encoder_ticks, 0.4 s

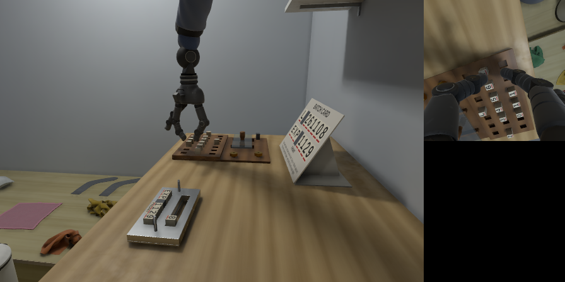R joints 97 74 -124 105 -63 -5 50, 597 -597 884, -1 0 -100, 36 93 0, 71, tips 0 -24 177, 15 20 178, -15 118 160. Torso joints 836. Base. Camera -299 -848 1122, 94 18 -27, 19 -98 -1
3153,2885,633,3239,1330,1992,2622,71,0,-24,177,15,20,178,-15,118,160,836,0,0,2048

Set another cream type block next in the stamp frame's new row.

3118,2774,674,3113,1330,2048,2616,71,0,-24,177,15,20,178,-15,119,160,836,0,0,2048
